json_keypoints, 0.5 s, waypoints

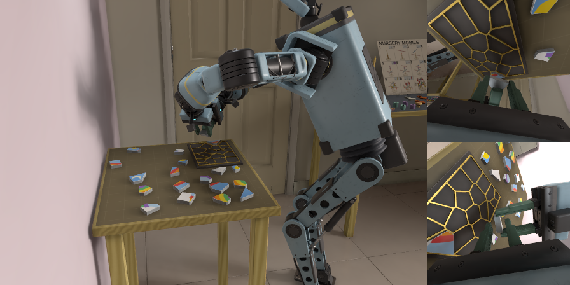R 430 259 90, -1 83 -56, -1 56 83, 28. L 431 278 90, 0 -57 -82, 100 0 0, 39. Base. Camera -124 1465 542, 37 -86 -35, -92 -39 -1
{"right": {"points": [431.2, 159.0, 157.5, 430.2, 245.2, 70.6, 429.9, 271.9, 110.3]}, "left": {"points": [430.2, 346.7, 188.4, 460.3, 278.1, 90.0, 400.9, 277.9, 90.0]}, "base": [0.0, 0.0, 0.000]}

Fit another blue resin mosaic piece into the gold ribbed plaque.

{"right": {"points": [430.8, 158.6, 156.8, 430.2, 251.2, 79.3, 430.3, 266.1, 101.7]}, "left": {"points": [430.2, 346.6, 188.5, 458.0, 278.0, 90.1, 403.2, 277.8, 90.1]}, "base": [0.1, -0.2, 0.000]}
